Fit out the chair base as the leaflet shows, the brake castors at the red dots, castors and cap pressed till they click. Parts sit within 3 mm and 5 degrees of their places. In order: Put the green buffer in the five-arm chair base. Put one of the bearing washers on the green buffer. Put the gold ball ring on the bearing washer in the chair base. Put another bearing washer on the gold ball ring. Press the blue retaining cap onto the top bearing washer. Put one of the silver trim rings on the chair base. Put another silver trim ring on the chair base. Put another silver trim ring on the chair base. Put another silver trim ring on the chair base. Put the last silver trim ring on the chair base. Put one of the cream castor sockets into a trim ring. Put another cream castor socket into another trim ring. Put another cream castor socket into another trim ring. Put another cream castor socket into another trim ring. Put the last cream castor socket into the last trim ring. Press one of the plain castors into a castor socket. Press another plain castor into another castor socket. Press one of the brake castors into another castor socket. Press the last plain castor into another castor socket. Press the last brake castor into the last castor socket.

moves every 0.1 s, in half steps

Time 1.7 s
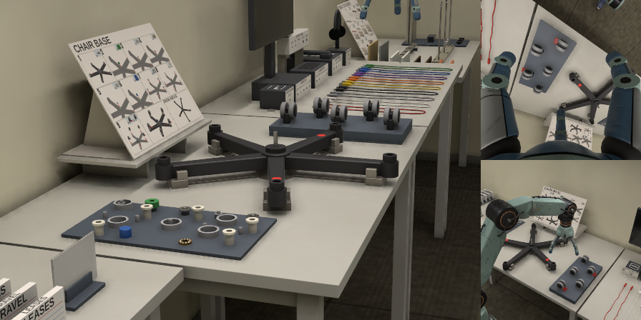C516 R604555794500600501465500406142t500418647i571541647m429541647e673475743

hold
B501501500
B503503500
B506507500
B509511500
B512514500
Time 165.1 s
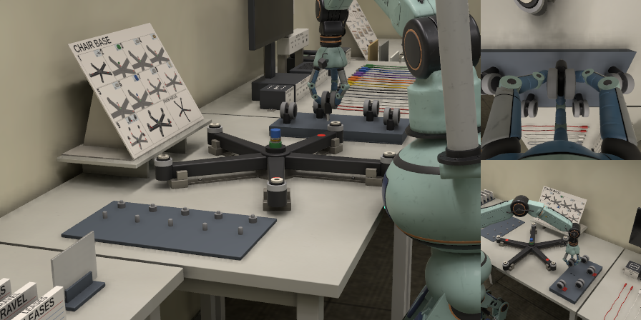C516 R562614798500600500436500577036t500473646i523515646m479512644e576515720

R424484429
R421488429
R421490429
R421490429499498501500i465473473m531484480
R423490427
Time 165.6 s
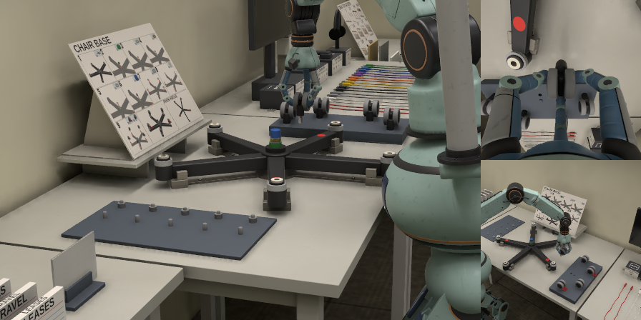C516 R541611779500600500435500576036t500473646i523515646m479512644e565502709

R423488427
R424488429
R421490429
R421490429497500500500
R421488429i465472473m530484481
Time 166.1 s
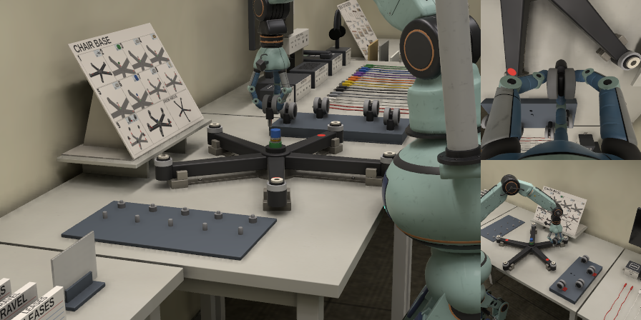C516 R519608759500600500435500576036t500473646i524515646m480512644e556496697

R424490429
R423490430
R423490430
R421490429
R423490427t500531483i465473473m528483482
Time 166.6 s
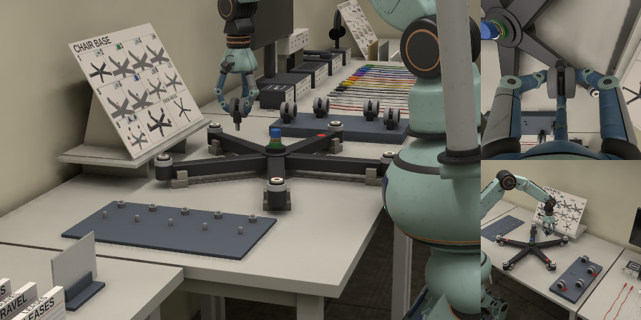C516 R498606740500600499435500576036t500473646i525514646m481513644e547494687

R423488427499498501500
R421488429
R421490429
R423492430
R423490430i464473472m527483483
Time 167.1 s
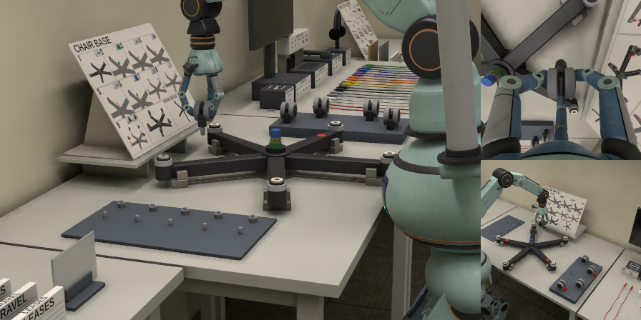C516 R477603721499600499435500576036t500473646i525514646m481513644e538495678

R421494429
R428502433
R437510442
R454520459
R475524477
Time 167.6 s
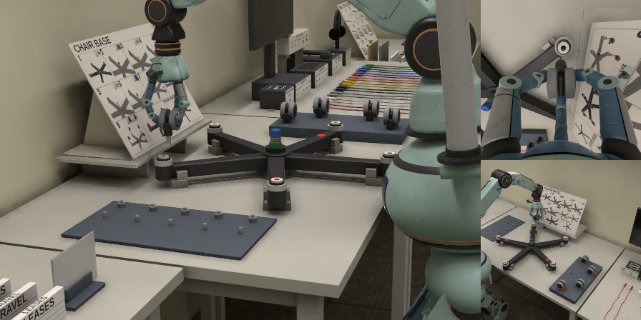C516 R460604705499600499435500576036t500473646i524514646m480512644e529501671

R490516490t501531483m527484484
R496504499
R500500500499500501500
hold
hold
